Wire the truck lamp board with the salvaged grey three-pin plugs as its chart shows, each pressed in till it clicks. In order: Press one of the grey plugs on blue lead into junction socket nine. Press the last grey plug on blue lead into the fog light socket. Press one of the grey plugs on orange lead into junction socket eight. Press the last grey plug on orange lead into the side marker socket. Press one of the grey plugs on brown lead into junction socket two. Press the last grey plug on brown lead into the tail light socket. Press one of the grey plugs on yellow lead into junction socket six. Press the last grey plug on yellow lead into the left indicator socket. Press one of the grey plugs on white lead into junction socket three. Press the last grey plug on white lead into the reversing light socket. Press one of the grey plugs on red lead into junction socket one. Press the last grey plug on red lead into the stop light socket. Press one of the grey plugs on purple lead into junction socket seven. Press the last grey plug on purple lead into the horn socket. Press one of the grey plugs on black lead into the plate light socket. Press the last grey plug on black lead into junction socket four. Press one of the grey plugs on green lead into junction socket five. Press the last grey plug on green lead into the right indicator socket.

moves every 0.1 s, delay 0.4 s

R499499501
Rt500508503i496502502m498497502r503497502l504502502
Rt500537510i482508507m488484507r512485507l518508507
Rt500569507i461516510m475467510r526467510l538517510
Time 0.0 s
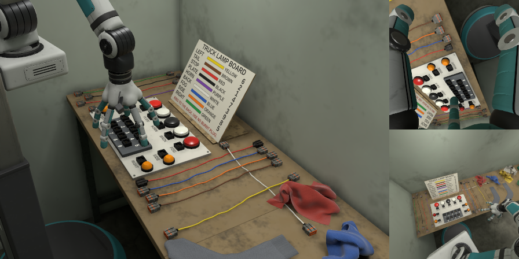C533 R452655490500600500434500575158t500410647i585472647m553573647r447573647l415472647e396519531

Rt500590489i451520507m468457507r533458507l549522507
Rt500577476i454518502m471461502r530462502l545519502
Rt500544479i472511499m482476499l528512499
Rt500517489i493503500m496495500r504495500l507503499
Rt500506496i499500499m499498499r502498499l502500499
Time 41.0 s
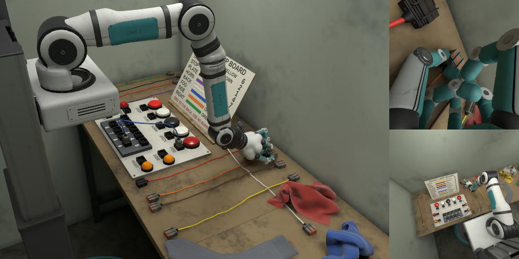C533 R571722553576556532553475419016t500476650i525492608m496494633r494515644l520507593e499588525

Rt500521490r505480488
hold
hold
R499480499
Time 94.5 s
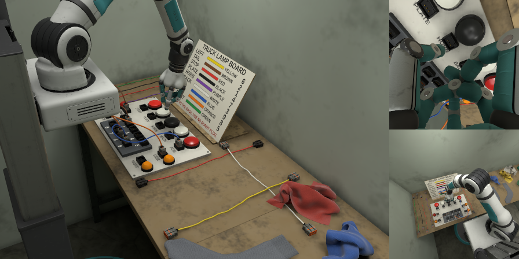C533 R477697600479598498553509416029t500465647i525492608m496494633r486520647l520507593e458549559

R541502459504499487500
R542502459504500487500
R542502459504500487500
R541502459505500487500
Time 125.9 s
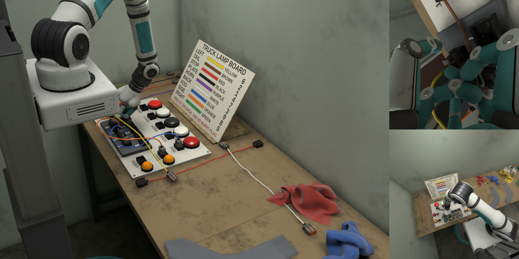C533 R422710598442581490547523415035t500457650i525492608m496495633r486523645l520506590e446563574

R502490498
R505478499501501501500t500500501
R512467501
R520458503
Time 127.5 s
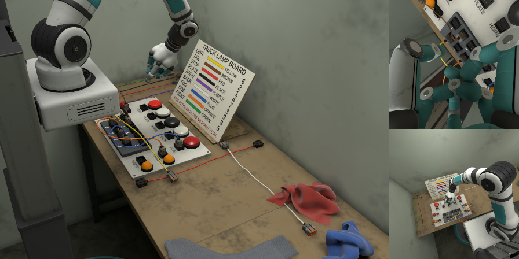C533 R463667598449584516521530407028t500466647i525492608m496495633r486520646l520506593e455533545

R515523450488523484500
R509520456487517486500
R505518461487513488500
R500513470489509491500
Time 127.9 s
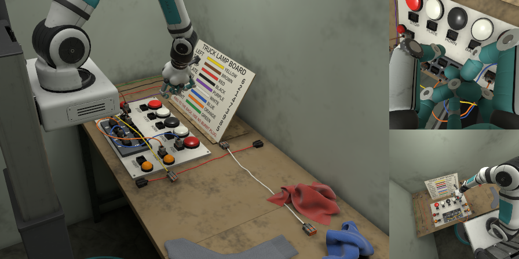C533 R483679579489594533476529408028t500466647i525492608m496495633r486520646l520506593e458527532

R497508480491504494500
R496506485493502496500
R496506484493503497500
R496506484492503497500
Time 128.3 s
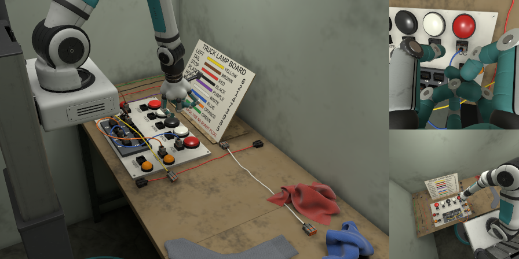C533 R487686564509598518461520410028t500466647i525492608m496495633r486520646l520506593e457527533

R496505484492502497500
R496505484493502497500
R495506482492502496500
R486511469482502493500
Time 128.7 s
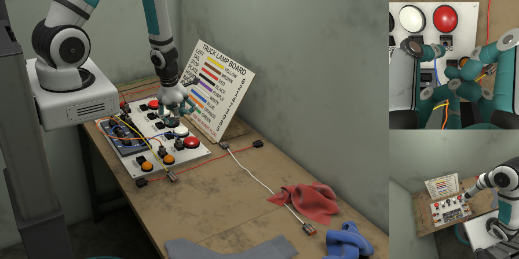C533 R486688557515599507458513410028t500466647i525492608m496495633r486520646l520506593e457528535

R477517456472500490500
R476520456470498491500
R481522463475497494500
R491525474485498497500
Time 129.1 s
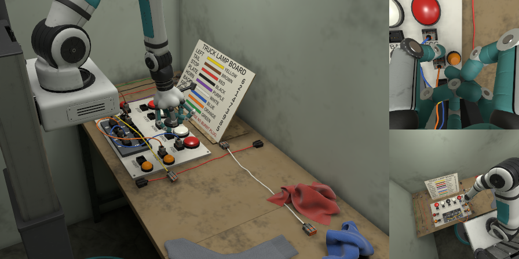C533 R483692546523597487455499411028t500466647i525492608m496495633r486520646l520506593e456531542

R499526484
R501516492
hold
hold
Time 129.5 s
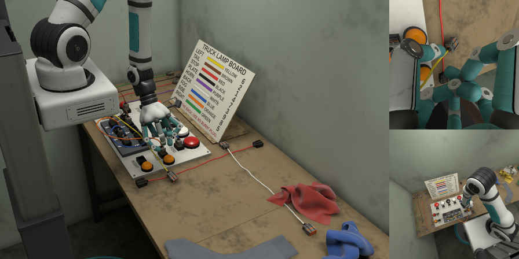C533 R475700531532585457457473414028t500466647i525492608m496495633r486520646l520506593e456543556

hold
R500500499
R503504496502500499500
R506511490504500498500
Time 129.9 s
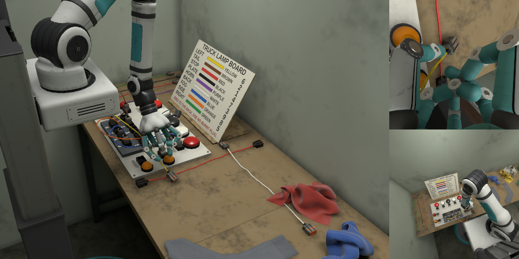C533 R476706528532583455456471415028t500466647i525492608m496495633r486520646l520506593e459552561

R508516486505499498500
R508519485506499497500
R507519488505500498500
R505518492
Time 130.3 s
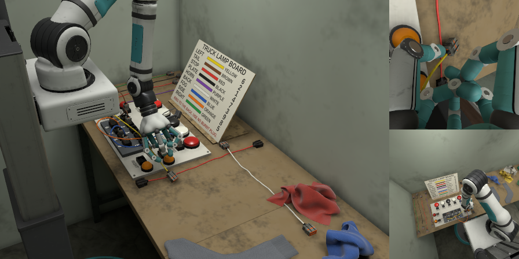C533 R476708527533584457456473414028t500466647i525492608m496495633r486520646l520506593e460553561

R504513495
hold
R500500498
hold
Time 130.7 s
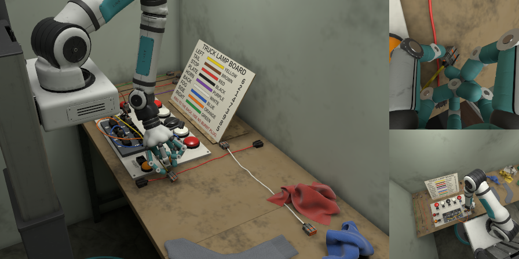C533 R480716522536586463456481412028t500466647i525492608m496495633r486520646l520506593e469561559

hold
Rt500513502r504493500
Rt500512502r509487492
Rt500515500r509486491
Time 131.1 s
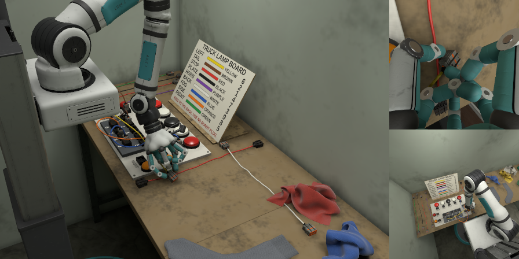C533 R481719521536586463456481412028t500466647i525492608m496495633r486520646l520506593e472565559

Rt500520495r509487491
Rt500522493r508486490
Rt500524491r506485490
Rt500522490r505482489
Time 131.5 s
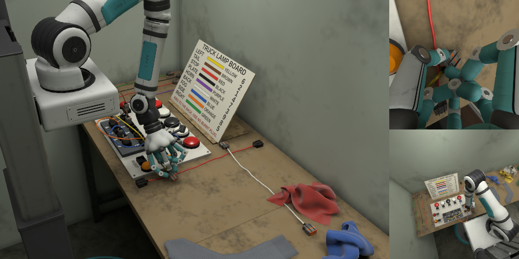C533 R481719521536586463456481412017t500474649i525492608m496495633r491514644l520506593e472565558

Rr504481488
Rr505480488
hold
hold
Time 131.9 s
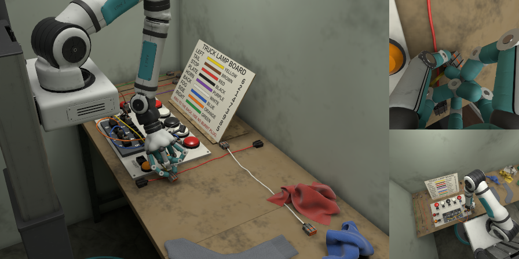C533 R481719521536586463456481412015t500479651i525492608m496495633r493518644l520506593e472565558

R499485499
R500470502501499500500
R500463515505498501500
R501462530510497503500
R502466542515498505500
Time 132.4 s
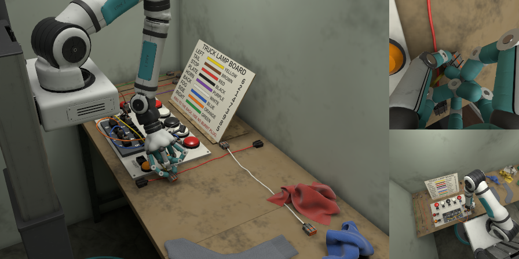C533 R481719521536586463456481412015t500480651i525492608m496495633r493518644l520506593e472565558

R503472547517498506500
R500477550517496507500
R495480553515493508500
R486484553513491511500
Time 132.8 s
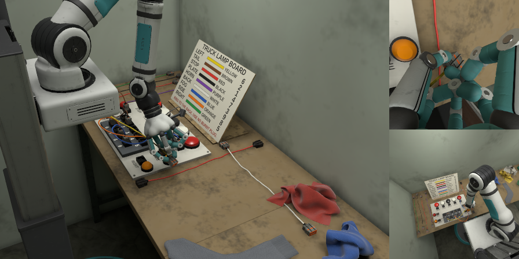C533 R481704529535589471459487410015t500480651i525492608m496495633r493518644l520506593e464547553

R478489551512490513500
R472494548510488514500
R467497546508486514500
R464498547506485514500
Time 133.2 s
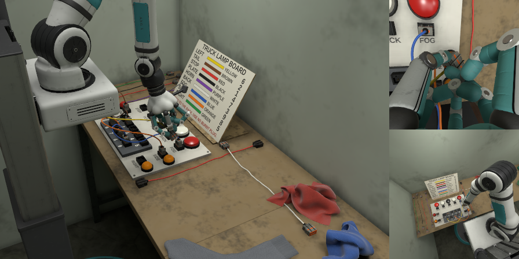C533 R480694552527596495465505406015t500480651i525492608m496495633r493518644l520506593e455532545

R463499546505485514500
R463500545504485514500
R462501545503484515500
R458502542502483515500
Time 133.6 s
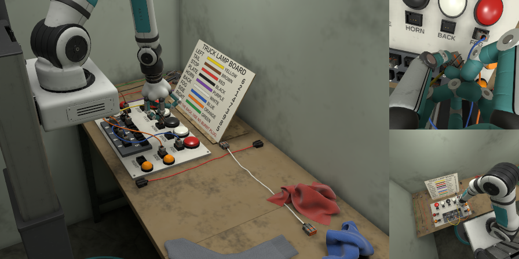C533 R468691574507599512481513403015t500480651i525492608m496495633r493518644l520506593e449530546

R454503537501483514500
R450505531499482514500
R447507526498481513500
R444508522497481512500
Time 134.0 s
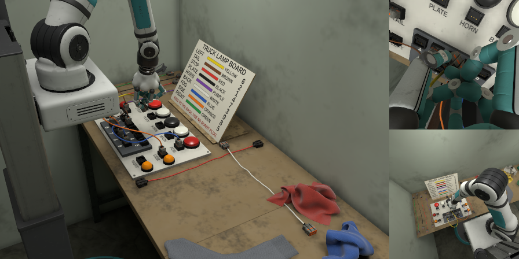C533 R451691595483597516501516401015t500480651i525492608m496495633r493518644l520506593e445534554

R443509519496481512500
R444514517495480512500
R450520516496481510500
R477528515498488506500
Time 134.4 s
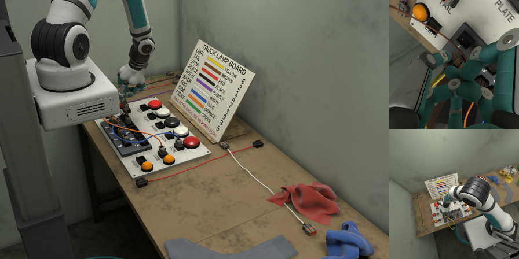C533 R426693610459591505527517405015t500480651i525492608m496495633r493518644l520506593e436545567

R505533514
R521525512
R524513511
R515504507
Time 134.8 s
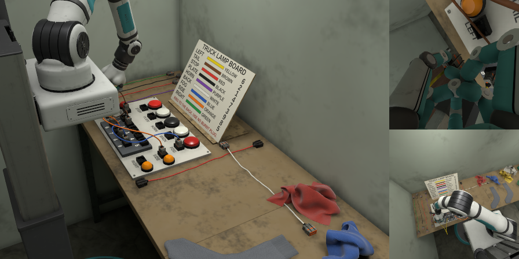C533 R405699617448584487549516414015t500480651i525492608m496495633r493518644l520506593e429557576

hold
hold
hold
hold
